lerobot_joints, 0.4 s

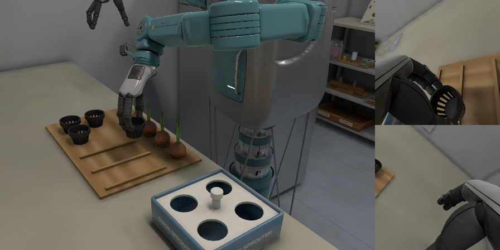R joints 111 70 -77 130 78 -88 59, 442 -275 1114, 0 0 -100, 100 0 0, 96, tips 15 -12 123, 21 106 124, 4 106 125. L joints 105 29 -105 110 63 -101 129, 502 165 960, 1 -1 -100, -67 -75 0, 54, tips 15 -12 124, 21 -81 125, 4 -80 125. Torso joints 289. Base. Camera 716 949 1345, -38 -81 -44, -91 42 1
{"right_j1.pos": 111.0, "right_j2.pos": 70.1, "right_j3.pos": -77.0, "right_j4.pos": 130.0, "right_j5.pos": 77.6, "right_j6.pos": -87.7, "right_j7.pos": 59.3, "right_grip.pos": 100, "right_thumb_x.pos": 15.0, "right_thumb_y.pos": -12.0, "right_thumb_z.pos": 123.1, "right_index_x.pos": 21.2, "right_index_y.pos": 105.6, "right_index_z.pos": 124.3, "right_middle_x.pos": 4.0, "right_middle_y.pos": 106.3, "right_middle_z.pos": 125.3, "left_j1.pos": 105.2, "left_j2.pos": 28.7, "left_j3.pos": -104.7, "left_j4.pos": 110.3, "left_j5.pos": 63.2, "left_j6.pos": -100.7, "left_j7.pos": 129.4, "left_grip.pos": 56, "left_thumb_x.pos": 15.3, "left_thumb_y.pos": -11.6, "left_thumb_z.pos": 124.3, "left_index_x.pos": 21.4, "left_index_y.pos": -80.9, "left_index_z.pos": 125.3, "left_middle_x.pos": 4.0, "left_middle_y.pos": -79.9, "left_middle_z.pos": 125.1, "t1.pos": 289.1, "forward.pos": 0.0, "left.pos": 0.0, "turn_left.pos": 0.0}

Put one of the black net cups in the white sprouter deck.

{"right_j1.pos": 111.1, "right_j2.pos": 70.0, "right_j3.pos": -76.9, "right_j4.pos": 130.1, "right_j5.pos": 77.7, "right_j6.pos": -87.9, "right_j7.pos": 59.3, "right_grip.pos": 100, "right_thumb_x.pos": 15.0, "right_thumb_y.pos": -12.0, "right_thumb_z.pos": 123.1, "right_index_x.pos": 21.2, "right_index_y.pos": 105.6, "right_index_z.pos": 124.3, "right_middle_x.pos": 4.0, "right_middle_y.pos": 106.3, "right_middle_z.pos": 125.3, "left_j1.pos": 109.5, "left_j2.pos": 48.3, "left_j3.pos": -107.3, "left_j4.pos": 124.0, "left_j5.pos": 60.5, "left_j6.pos": -99.1, "left_j7.pos": 123.4, "left_grip.pos": 40, "left_thumb_x.pos": 15.4, "left_thumb_y.pos": -16.7, "left_thumb_z.pos": 123.6, "left_index_x.pos": 21.3, "left_index_y.pos": -78.2, "left_index_z.pos": 125.3, "left_middle_x.pos": 4.1, "left_middle_y.pos": -77.7, "left_middle_z.pos": 125.5, "t1.pos": 288.6, "forward.pos": -0.1, "left.pos": 0.1, "turn_left.pos": 0.0}
